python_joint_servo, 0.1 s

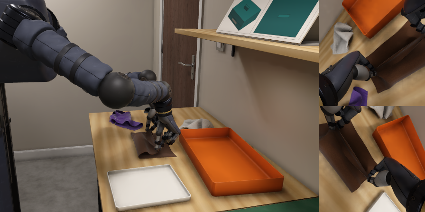R joints 59 32 -84 90 57 -70 39, 495 -118 38, -40 -16 -90, 83 34 -44, 0, tips 15 38 126, 18 53 126, 6 45 63, -10 43 56, -22 42 51. L joints 31 13 -42 89 23 -95 36, 492 74 38, -44 3 -90, -90 7 44, 0, tips 14 -39 125, 16 -53 126, 6 -45 63, -10 -43 56, -22 -42 51. Torso joints 773. Base. Camera 265 -1173 520, 20 94 -28, 98 -20 2
right.servo_j([1.035, 0.566, -1.475, 1.569, 0.994, -1.224, 0.675])
right.gripper.move(0.000)
right.move_thumb(0.015, 0.038, 0.126)
right.move_index(0.018, 0.053, 0.126)
right.move_middle(0.006, 0.045, 0.063)
right.move_ring(-0.010, 0.043, 0.056)
right.move_little(-0.022, 0.042, 0.051)
left.servo_j([0.537, 0.220, -0.726, 1.550, 0.398, -1.659, 0.630])
left.gripper.move(0.000)
left.move_thumb(0.014, -0.039, 0.125)
left.move_index(0.016, -0.053, 0.126)
left.move_middle(0.006, -0.045, 0.063)
left.move_ring(-0.010, -0.043, 0.056)
left.move_little(-0.022, -0.042, 0.051)
torso.move(0.773)
base.move(0.000, 0.000, 0.000)

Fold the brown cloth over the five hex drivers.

right.servo_j([1.014, 0.574, -1.480, 1.578, 0.960, -1.196, 0.689])
right.move_thumb(0.016, 0.052, 0.121)
right.move_index(0.019, 0.041, 0.122)
left.servo_j([0.516, 0.226, -0.732, 1.554, 0.382, -1.629, 0.634])
left.move_thumb(0.016, -0.052, 0.121)
left.move_index(0.018, -0.041, 0.121)
left.move_little(-0.021, -0.041, 0.051)
